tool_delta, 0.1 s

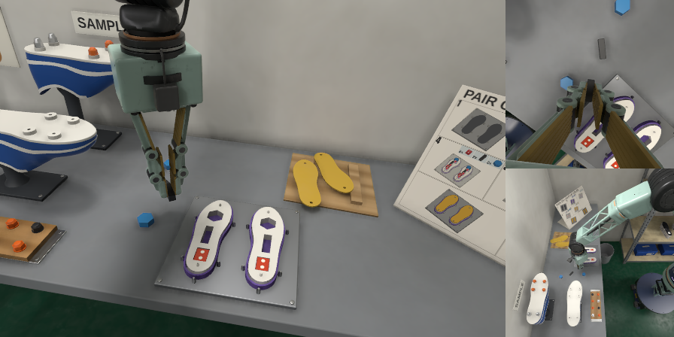R -132 372 488, 0 100 1, 90 -1 44, 12. Camera 453, 4 56 83, 100 -7 0

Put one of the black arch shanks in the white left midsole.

R453518496501499535496
